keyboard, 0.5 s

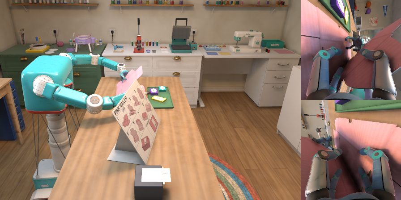R -112 737 1617, -20 48 86, -61 62 -49, 59, tips 0 -36 123, 36 0 123, 0 36 123, -43 0 123. L -167 699 1805, 35 16 -92, 64 -76 11, 60, tips 0 37 124, 36 0 123, 0 -37 123, -25 0 121. Base. Camera 773, 0 43 90, 100 -1 0

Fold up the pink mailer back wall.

R> z19 ring 7 0 1 L> a32 r38 s6 k1 e8 l23 thumb 0 0 -1 ring -10 0 3
